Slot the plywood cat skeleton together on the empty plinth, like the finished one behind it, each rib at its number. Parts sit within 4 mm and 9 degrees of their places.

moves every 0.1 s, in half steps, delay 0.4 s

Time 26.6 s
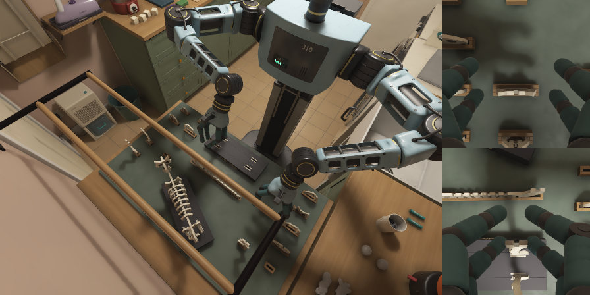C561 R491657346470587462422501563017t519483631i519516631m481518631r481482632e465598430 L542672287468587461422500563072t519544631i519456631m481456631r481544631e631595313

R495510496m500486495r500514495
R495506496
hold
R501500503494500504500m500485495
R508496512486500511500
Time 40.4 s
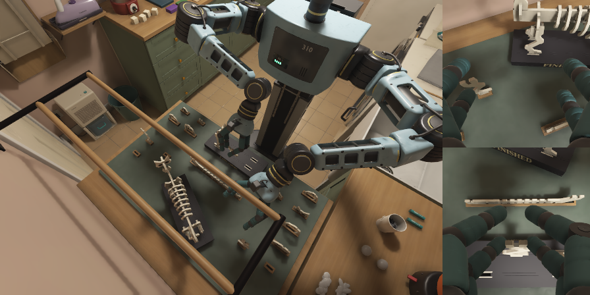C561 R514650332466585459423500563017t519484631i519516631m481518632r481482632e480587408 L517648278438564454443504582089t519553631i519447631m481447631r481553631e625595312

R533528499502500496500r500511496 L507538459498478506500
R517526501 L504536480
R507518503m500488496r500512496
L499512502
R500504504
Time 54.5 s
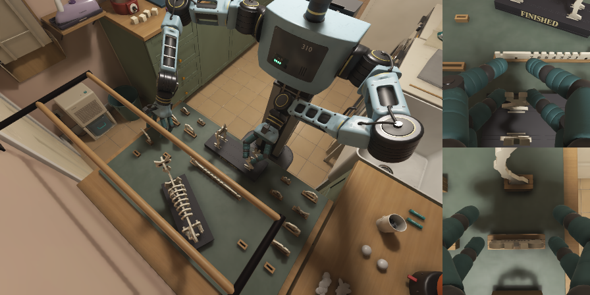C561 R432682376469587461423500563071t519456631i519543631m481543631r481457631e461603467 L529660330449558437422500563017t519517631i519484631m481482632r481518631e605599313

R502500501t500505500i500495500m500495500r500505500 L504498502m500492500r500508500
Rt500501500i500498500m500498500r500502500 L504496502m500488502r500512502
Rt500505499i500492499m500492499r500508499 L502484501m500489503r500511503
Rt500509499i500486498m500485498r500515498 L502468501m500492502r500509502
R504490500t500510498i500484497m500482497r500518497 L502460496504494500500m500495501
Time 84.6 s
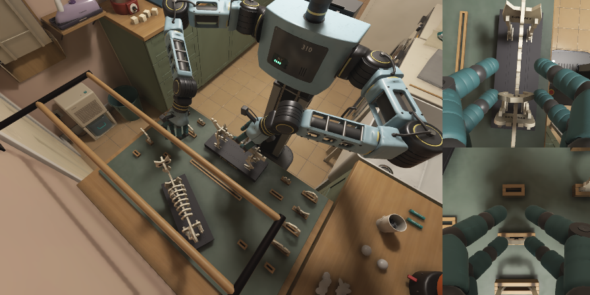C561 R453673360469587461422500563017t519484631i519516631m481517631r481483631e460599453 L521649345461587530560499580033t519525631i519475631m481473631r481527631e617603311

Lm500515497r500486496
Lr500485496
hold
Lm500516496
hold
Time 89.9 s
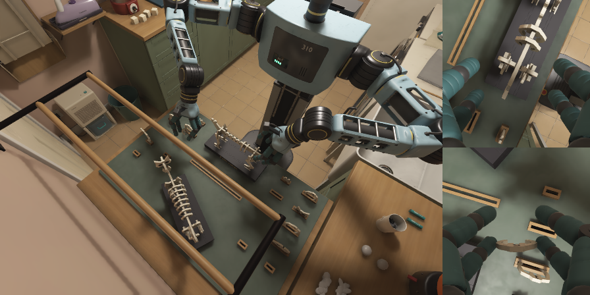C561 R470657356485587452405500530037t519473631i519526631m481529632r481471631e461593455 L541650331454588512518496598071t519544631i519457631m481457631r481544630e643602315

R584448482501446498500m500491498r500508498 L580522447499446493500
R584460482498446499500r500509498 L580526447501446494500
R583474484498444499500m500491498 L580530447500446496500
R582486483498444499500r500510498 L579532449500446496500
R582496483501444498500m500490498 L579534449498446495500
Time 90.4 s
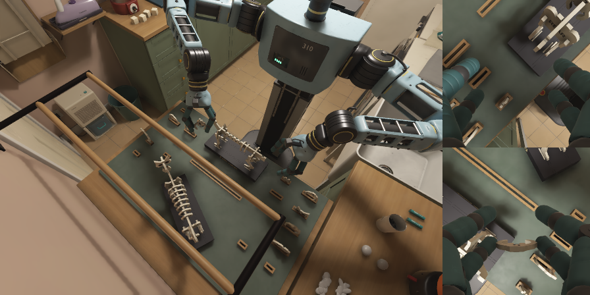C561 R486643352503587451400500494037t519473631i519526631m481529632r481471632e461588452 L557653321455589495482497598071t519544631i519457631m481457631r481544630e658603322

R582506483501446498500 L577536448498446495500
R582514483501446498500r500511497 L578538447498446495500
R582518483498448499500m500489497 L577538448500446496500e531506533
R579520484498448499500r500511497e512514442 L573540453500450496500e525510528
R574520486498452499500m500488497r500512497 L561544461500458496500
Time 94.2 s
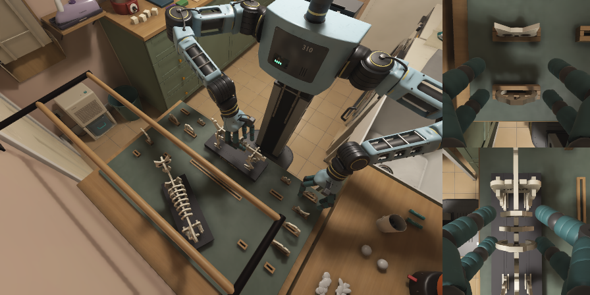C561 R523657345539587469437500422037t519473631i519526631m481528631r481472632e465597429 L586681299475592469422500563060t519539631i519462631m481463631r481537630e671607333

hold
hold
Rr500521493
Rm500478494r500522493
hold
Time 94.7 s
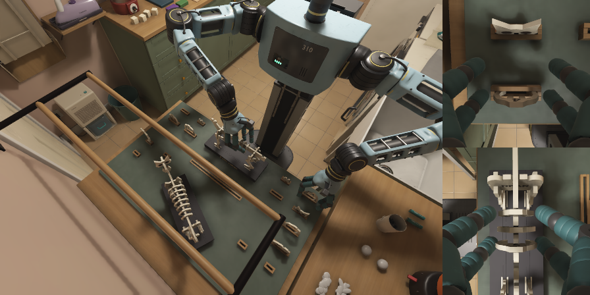C561 R523660345539587469437500422037t519473631i519526631m481528631r481472631e465599428 L586683300475592469422500563061t519539631i519462631m481462631r481538630e671607333

Rt500494500i500507500m500484495r500516495 Lt500494500i500505500m500505500r500495500
Rt500482500i500519500m500497499r500503498 L499500502t500490500
Rt500483500i500518500m500501499r500499499 Lt500495500i500505500m500505500r500495500
Rm500504500r500496500 Lt500495500i500505500m500505500r500495500
Rm500506500r500493500 Li500505500m500505500r500495500
R498498504t500498500m500509500r500491500 Lt500499500i500502500m500502500r500499500
R498494504t500499500m500512500r500488500 Lt500496499i500506499m500507499r500494499
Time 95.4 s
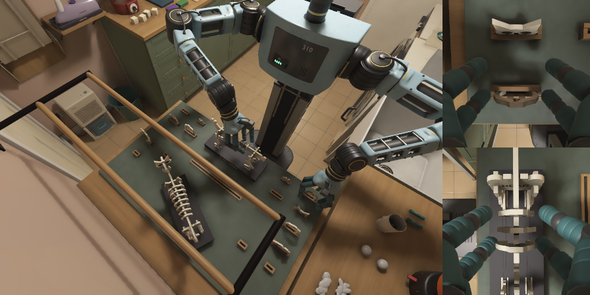C561 R523660345539587469437500422059t519462631i519537631m481529631r481471631e465599428 L586683300475592469422500563050t519532631i519466631m481466631r481534631e671607333

R498478504m500510500r500490500 Lt500493498i500512497m500513497r500487498
R498460504m500507500r500493500e501478503 L501496503t500490498i500515497m500517497r500483497
R492444508500504500500 L501484503t500502501i500497501m500502501r500497501
R480436515500512500500m500502500 L498468504m500502501
R459438530500526500500 L489450510499506502500m500503500r500497500
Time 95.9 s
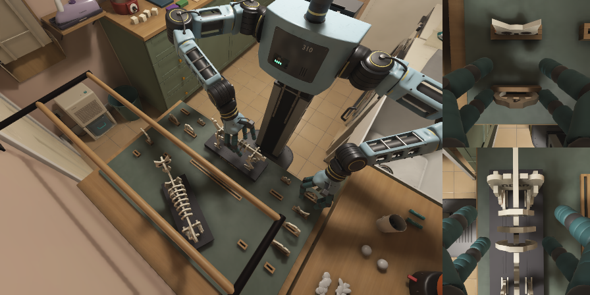C561 R523660345539587469437500422075t519455631i519545631m481540631r481460631e465599428 L586683299475592469422500563039t519528631i519472631m481469631r481531631e670607333

R435444544500538500500 L473440521499516502500m500505500r500495500
R418452554500548500500 L454432536500528500500t500501500m500505499
R410454557500552500500 L438428547500540500500m500506499r500494499
R407458558500554500500 L426426555500546500500
R407458558500554500500e494490598 L420424559500550500500m500507499r500493499
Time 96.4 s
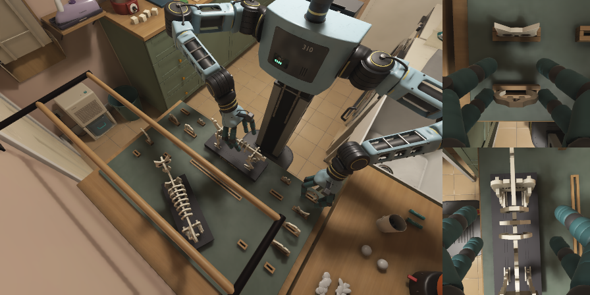C561 R519650347536587466431500427075t519455631i519545631m481545631r481455631e463593435 L586678300474591469423500564039t519528631i519472631m481468632r481531632e671606334

R408464560500554500500e500494594 L419426561500552500500
R408470560500554500500e504498591 L419426561500552500500r500493499
R408482560502554501500e506506586 L419428561500552500500m500508498r500492498
R407492558502554501500e509512580 L419432561500552500500e430478450
R407506558502556501500 L419438561500552500500m500509498r500491498
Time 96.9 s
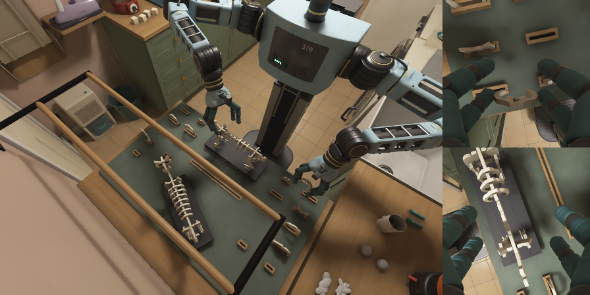C561 R503642356524586456412500452075t519455631i519545631m481545631r481455631e461591451 L575666308467591476440500580041t519528631i519472631m481469632r481531632e668605330

R407516558500556500500 L419444561500552500500
R407530558500556500500 L419452561500552500500m500510498
R409542559500554500500 L419458561501552503500r500490498
R410554557500554500500 L417464560501552503500
R410564557502554501500 L418470558501552503500m500511498r500489498
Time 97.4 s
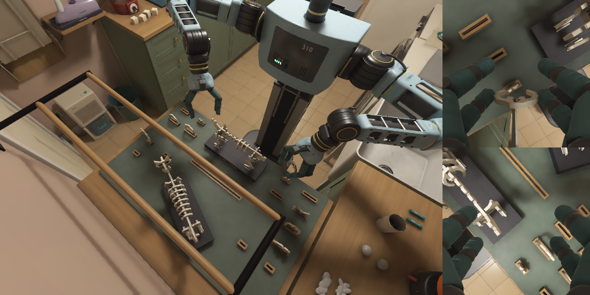C561 R483639368505587450401500489075t519455631i519545631m481545631r481455631e463593471 L557651320461592489474500597041t519528631i519472631m481469631r481531631e653602319

R408570556502556501500 L417478560500552500500
R408576556502556501500 L420484559500552500500m500512498e399486482
R408576556499556502500 L419488561500552500500r500488498
R412576556499554502500 L420490559501552503500
R425576548501546503500 L420492559501550503500m500513498r500487498
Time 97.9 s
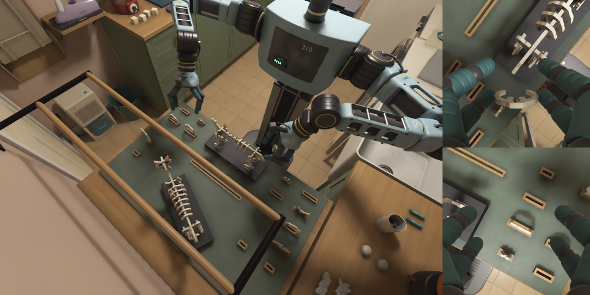C561 R465648378488587451403501525075t519455631i519545631m481545631r481455631e466600482 L541644332460592503508500600041t519528631i519472631m481469631r481531631e636599313

R442572538502536501500 L422496558501550503500
R464562523502522501500 L429508554499546502500r500487497
R484548513 L436522546499542502500m500514497r500486497
R495530507 L452536536499532502500
R503514503499502502500 L467544525499522502500m500515497r500486497
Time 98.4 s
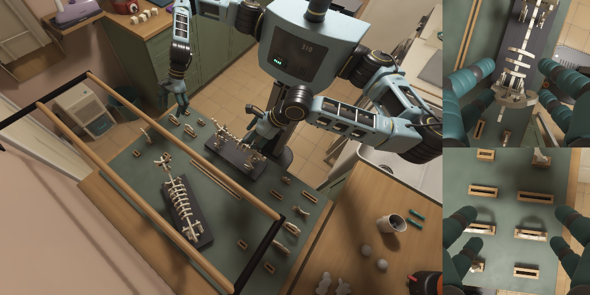C561 R448663389472587459418501557075t519455631i519545631m481545631r481455631e468604487 L525642343464592517541500591041t519528631i519472631m481469631r481531631e616598312

L485550515r500485497
L494550508
L500546504
L502536501m500516496
L504522502r500484496
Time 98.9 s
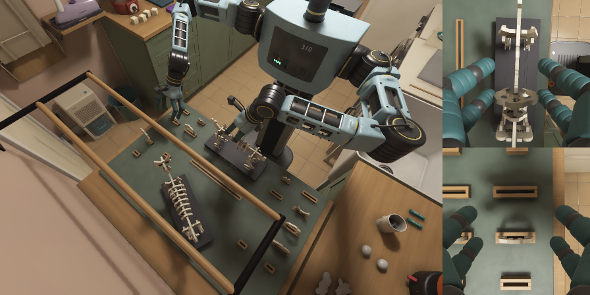C561 R444671391469587461422500563075t519455631i519545631m481545631r481455631e468605487 L514647351469592525562500579041t519528631i519472631m481470631r481530631e604601313

Lm500517496
L504504500r500483496
Lm500517496
hold
Lm500518496r500482496
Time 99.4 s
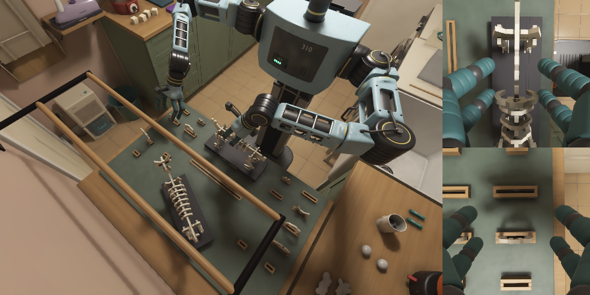C561 R444671391468587461422500563075t519455631i519545631m481545631r481455631e468605487 L513655352469592525563500578041t519528631i519472631m481470631r481530631e603604313

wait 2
R503498499 Lm500519495
R505498498 L506500501r500481495
hold
R505498498 Lr500480495
L504498500m500520495
L503498499
hold
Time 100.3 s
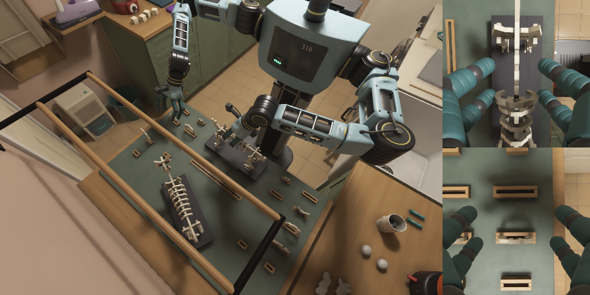C561 R444671391468587461422500563075t519455631i519545631m481545631r481455631e468605486 L513655352468592525563500578041t519528631i519472631m481470631r481530631e604604313

Lm500521495r500479495
hold
R502504501t500505500i500495500m500495500r500505500 L504500502m500521494r500479494
R502520501501500498500 L504502502r500478494
R501536503t500501500i500498500m500498500r500503500 L504506502501500498500m500522494
R502550501t500505500i500492500m500492500r500509500 L504508500
R502552501t500502500i500497500m500497500r500503500 L503510499
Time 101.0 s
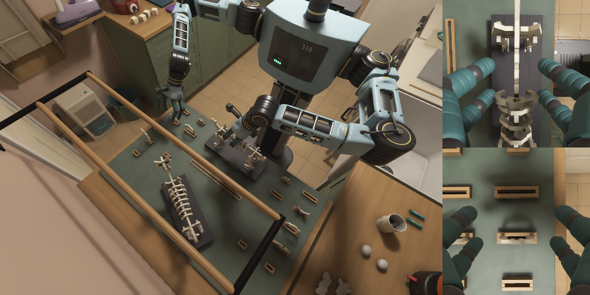C561 R444671391468587461422500563075t519455631i519545631m481545631r481455631e468605486 L514655352469592525563500578041t519528631i519472631m481470631r481530631e604604313

R504546502t500506500i500492500m500492500r500508500 L503512499r500477494
R504532502t500499500i500502500m500502500r500497500 L502514501m500523494
R504518502 L504516502
L504518502e503502499
Re495496496 L504518502r500476493
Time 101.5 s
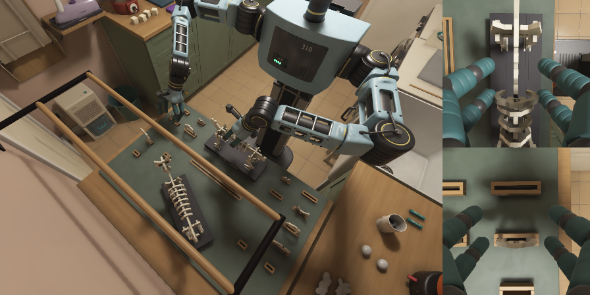C561 R444678391469587462422500563061t519461631i519538631m481538631r481463631e467606484 L514657352469592525563500578041t519528631i519472631m481470631r481530631e603605313

L503516499m500524493
hold
Lr500475493
hold
Lm500525493
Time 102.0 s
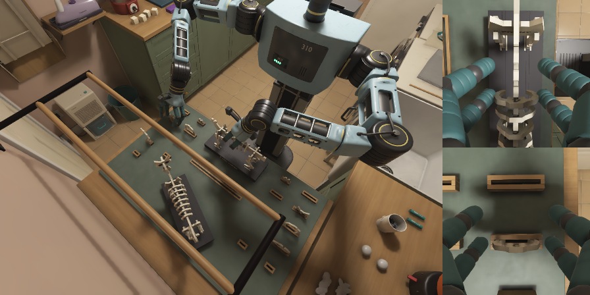C561 R444682391469587462422500563064t519460631i519540631m481539631r481460631e466606483 L514660352469592525563500578041t519528631i519472631m481470631r481530631e603606313

hold
Lr500474493
Rt500505500i500495500m500495500r500505500 Lt500511500i500489500m500514496r500485496
R503500499 Lt500519500i500481500m500504499r500495499
Rt500505500i500495500m500495500r500505500 Lm500501500r500499500
Rt500505500i500495500m500495500r500505500 Lm500498500r500502500
R502500501t500505500i500495500m500495500r500505500 L504498502m500496500r500505500
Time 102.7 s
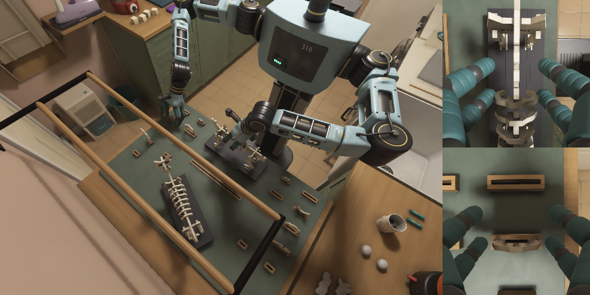C561 R444682391469587461422500563062t519461631i519539631m481539631r481461631e466606483 L514661352469592525563500578045t519531631i519469631m481470631r481530631e603606313

Rt500502500i500497500m500497500r500503500 L504496502m500493500r500507500
Rt500504499i500493499m500492499r500508499 L504488502m500489500r500511500
Rt500507498i500488497m500486497r500514497 L502474501m500488500r500512500
R504492502t500509498i500485496m500483496r500517496 L505456498m500491500
R504476502t500498501i500503501m500498500r500502500 L508444492501496503500r500506500
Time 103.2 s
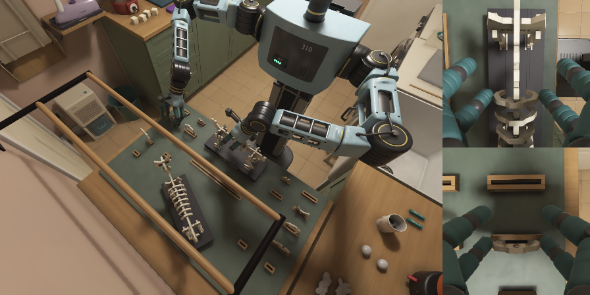C561 R444682391469587461422500563047t519469631i519532631m481533631r481467631e466606483 L514661352469592525563500578078t519547631i519453631m481465631r481535631e603606313

R510458498500496500500m500498500r500503500 L519442478500488504500m500497500
R519440491500490500500m500497500 L533452455499474508500
R536428483500480500500m500496500 L548464434498464510500
R554416471500468500500m500495500r500505500 L557472420499456513500
R571410463500458500500 L561478415499452513500
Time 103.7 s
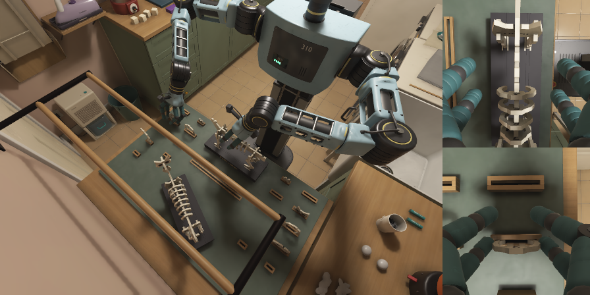C561 R444679391469587461422500563038t519472631i519526630m481533631r481467631e467605484 L514654351468591525561500579078t519547631i519453631m481453631r481547631e605603313

R577404457500450500500m500494499r500506500 L559480414499450513500
R583404455500448500500r500507500 L559480414499450513500
R583404455500448500500m500493499 L559482414499450513500
R583406455500448500500e487464464 L560486413499450513500e590496518
R583412455500448500500m500492499r500508499e486464463 L560492413499450513500
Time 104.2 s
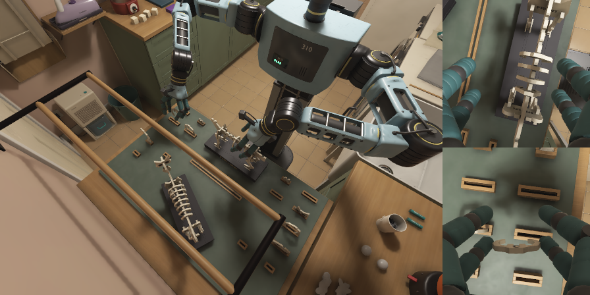C561 R452666386476587457413500549043t519470631i519529631m481533632r481467631e467604485 L522648338457589515540504591078t519547631i519453631m481453631r481547631e619602311

R584418453500446500500e485460454 L560496413497450512500
R583430455500448500500r500509499 L557502414497450512500
R583440455500448500500m500491499 L556510416497450512500
R581452455498448499500r500510498 L556516416499450513500
R582462453499448497500m500490498 L559522414499450513500
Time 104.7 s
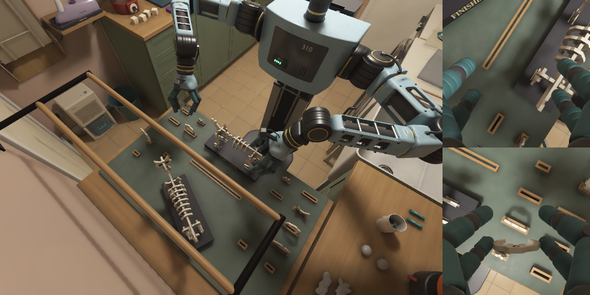C561 R470647376494587451401500513044t519470631i519530631m481532631r481467632e465598479 L534645319446584496504507600078t519547631i519453631m481453631r481547631e640601314

R584474453499448497500r500510498 L557528414498450514500
R584484453498448499500m500489498r500510498 L559534414496450514500
R583496455500448500500r500511498 L557540414496450514500
R581504455500448500500m500489498e496482424 L556544416497448512500
R581510455500448500500m500488498r500512497 L556546416499448513500
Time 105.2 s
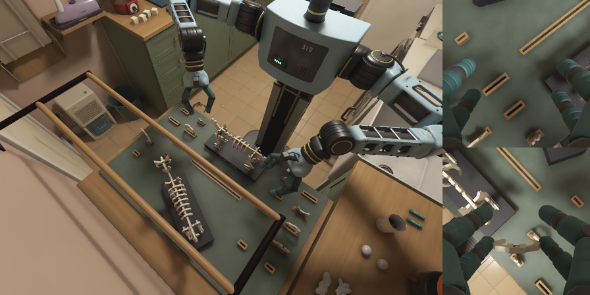C561 R485638367511587452402500479044t519470631i519530631m481532631r481468632e462592468 L545648302444580478471506595078t519547631i519453631m481453631r481547631e652604319

R581514455498448499500 L556546416499450513500
R581516455498448499500 L556544416496450514500
R576522457498452499500m500487498 L551546422497454512500
R569534462498456499500r500513498 L542550440498462510500
R557546468498464499500m500486497 L529550458498474506500
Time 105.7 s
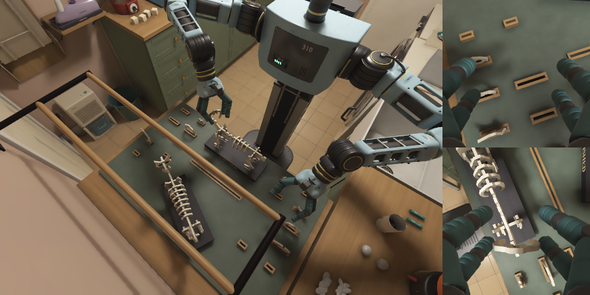C561 R501638358526587459415500447044t519470631i519530631m481532631r481468631e462589453 L556657284448575458440503580078t519547631i519453631m481453631r481547631e659606323

R545552478498472499500r500513497 L517546477498484504500
R530556487498482499500r500514497 L508534492
R515554496m500485497
R506550501e501516487
R501542503r500515497
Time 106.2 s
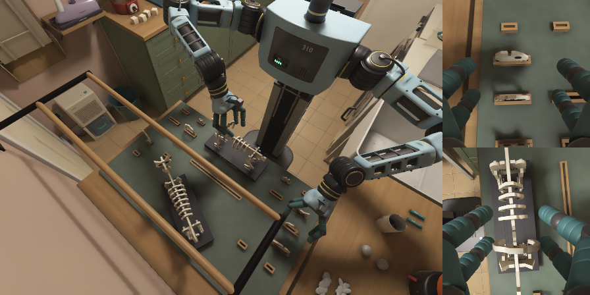C561 R514645350537587468434500425044t519470631i519530631m481532631r481468631e463592438 L563666272455571446423500564078t519547631i519453631m481453631r481547631e659609324

R500532504500500500500m500484497
Rr500516497
hold
Rm500483497
hold
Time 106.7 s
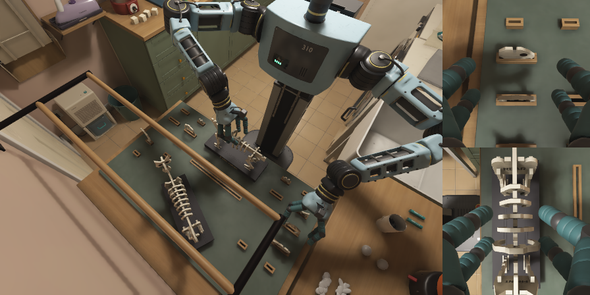C561 R516654349539587469437500422044t519470631i519530631m481532631r481468631e463595435 L564669271456571445422500563078t519547631i519453631m481453631r481547631e659609323

Rm500483496r500517497
hold
Rm500482496r500518497
hold
R498500504m500482496 L498498504
Rr500519496 L497498503
R498500506m500481496
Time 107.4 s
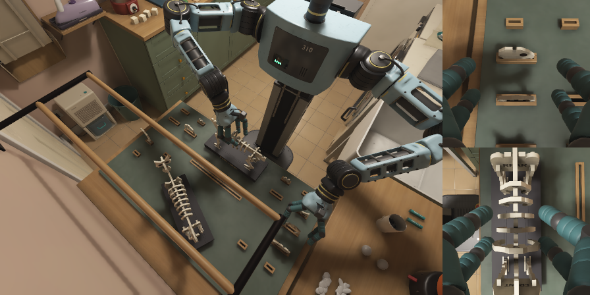C561 R516655350539587469437500422044t519470631i519530631m481532631r481468631e463595435 L564669271456571445422500563078t519547631i519453631m481453631r481547631e659609323

R498500504
Rr500520496
hold
Rm500480495r500520495
Rr500521495 L501500503t500495500i500505500m500504500r500496500
R501502503 L501512503
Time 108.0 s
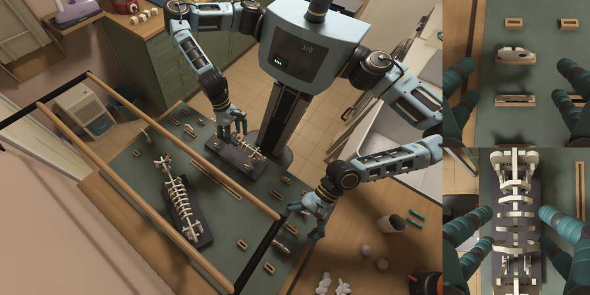C561 R516655350539587469437500422044t519470631i519530631m481532631r481468632e463596436 L563669271456571445422500563078t519547631i519453631m481453631r481547631e659609323

R501506503503498499500 L503530503m500504500
R501508503m500479495 L503546503t500499500m500501500r500499500e486506492
R501510503r500522494 L503556503t500495500i500507500m500507500r500494500
R501512503 L501552503t500499500i500502500m500502500r500499500
R500514504 L500542504t500495500i500507500m500507500r500493500
R500514504m500478495r500522494 L501526503t500502500i500498500m500499500r500500499
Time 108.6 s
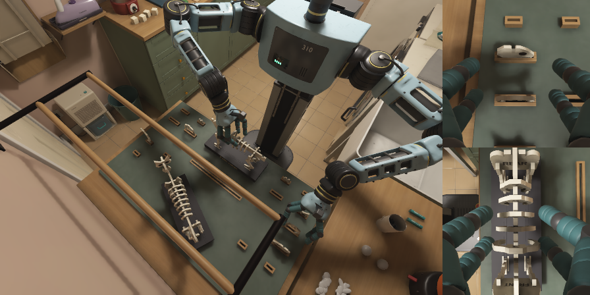C561 R516656350539587470437501422044t519470631i519530631m481532631r481468631e463596435 L563672272456571445422500563069t519543631i519457631m481456631r481544631e658610323

R500516504r500523494 Lt500502500
R499518502 Lr500502500
R499518502m500477494
Rr500523493
hold
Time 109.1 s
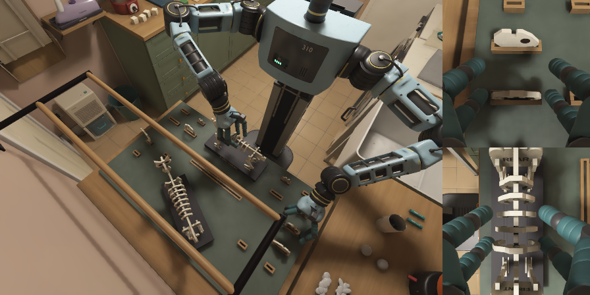C561 R516659350539587470438502422044t519470631i519530631m481532631r481469631e463597435 L564680271456571445422500563064t519541631i519460631m481460631r481540631e656611322

R500502504m500476494r500524493
hold
hold
hold
Rt500495500i500505500m500480495r500520495 L499500502t500495500i500505500m500504500r500496500
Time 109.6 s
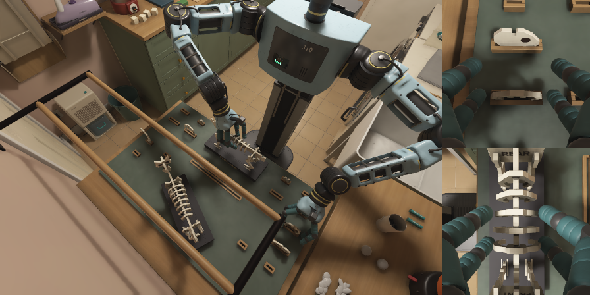C561 R516661350539587470438502422044t519470631i519530631m481532631r481469631e463598434 L564680271456571445422500563066t519541631i519459631m481459631r481542631e656612322

Rt500483500i500517500m500493499r500507499 Lm500510500r500490500
Rt500482500i500519500m500498500r500501500 Lt500495500i500505500m500504500r500495500
Rm500501500r500498500 L501500503t500495500i500505500m500505500r500495500
R501498503m500504500r500495500 Lt500495500i500505500m500504500r500496500
R501494503m500507500r500493500 Lt500498499m500505499r500496499
R501480503m500510500r500490500 Lt500496499i500508499m500510498r500490498
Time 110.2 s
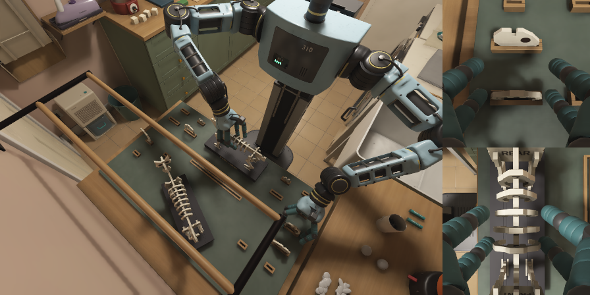C561 R516661350539587470438502422064t519459632i519539632m481533631r481468631e463598435 L564680271456571445422500563059t519537631i519463631m481464631r481536631e656612322

R499462502m500512500r500489500 L500496504t500493499i500513498m500516497r500484497
R497442501500502500500m500510500r500490500 L500482504t500492499i500513497m500517497r500483497
R493430501500506500500 L498466506500502500500t500502501i500496501m500502500r500498500
R475440498500518500500 L491446516500508500500m500502500r500497500
R453458493500530500500 L482434531500516500500m500503500
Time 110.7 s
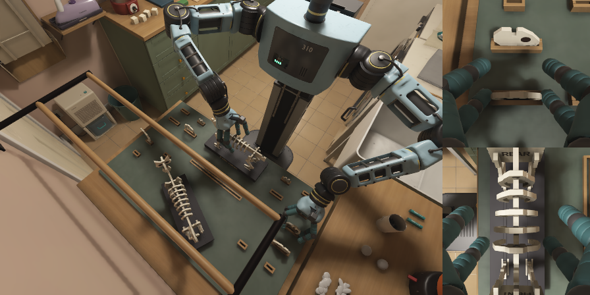C561 R516660350539587470438501422082t519451631i519549631m481541632r481459631e463597435 L564680271456571445422500563045t519531630i519470631m481466631r481534631e656612322

R435478489500542500500e496484524 L468422554500528500500
R425490487500548500500e496482529 L453414573500538500500i500498500m500505500r500495500
R421496485497552501500e497484527 L445408587500546500500
R421498485499552502500 L439406595500550500500m500506500r500494500
R424498489499552502500 L438404597500554500500m500506499
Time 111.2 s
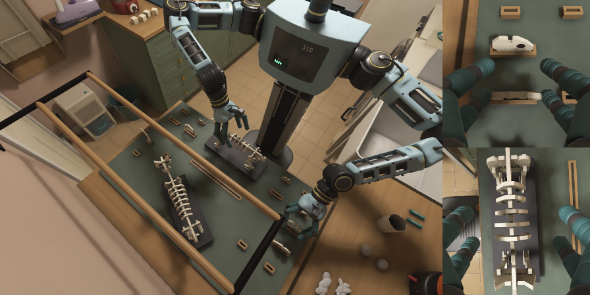C561 R512650349536587467430502428082t519451631i519549631m481549632r481451631e463593438 L562673274453571447425500566045t519531631i519470631m481466631r481534631e658609323

R425498491499550502500 L437404599500554500500m500507499r500493500
R427500497497550501500 L438410597500554500500r500493499
R431502503497552501500 L437416599500554500500m500507499r500492499
R434506511499552502500 L435426598502554501500m500508499e463482480
R439510519499552502500 L435436598502554501500r500491499e457480475
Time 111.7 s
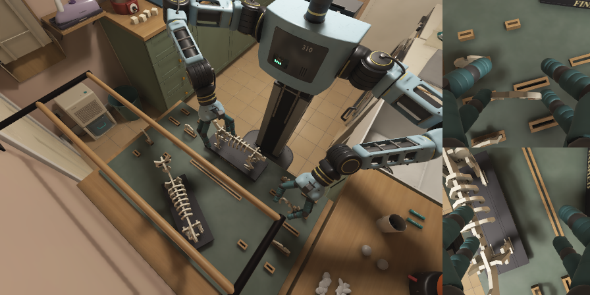C561 R497649346523587457410501455082t519451631i519549631m481549632r481451631e462591443 L551656290440571463448500585047t519532631i519468631m481466632r481534632e659606323

R443514530500552500500 L435446598501554503500e448478473
R449516537500552500500 L437458599499554502500m500509498r500491498e440484472
R453520547500552500500 L437470599499552502500r500490498
R458524556499552502500 L438482597500552500500m500510498
R461526564499552502500 L436494597502552501500r500490498
